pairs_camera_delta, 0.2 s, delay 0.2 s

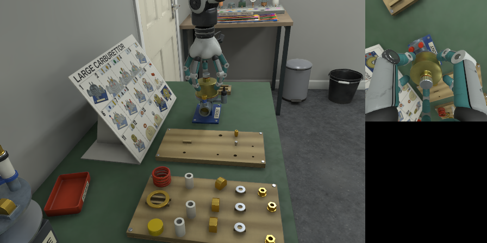R 79 -135 924, 8 85 52, -1 52 -86, 83, tips 0 -49 147, 47 -15 146, 29 40 147, -29 40 147, -47 -15 147. Base. Camera 492, -7 -85 -51

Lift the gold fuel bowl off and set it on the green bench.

position x=+1 y=+9 z=+6 rotation rx=+0.1 ry=+1.1 rz=+0.7 grip=+1 thumb thumb_x=+0 thumb_y=+0 thumb_z=+0 index index_x=+0 index_y=+0 index_z=+0 middle middle_x=+0 middle_y=+0 middle_z=+0 ring ring_x=+0 ring_y=+0 ring_z=+0 little little_x=+0 little_y=+0 little_z=+0 | base forward=+0 left=+0 turn_left=+0.0
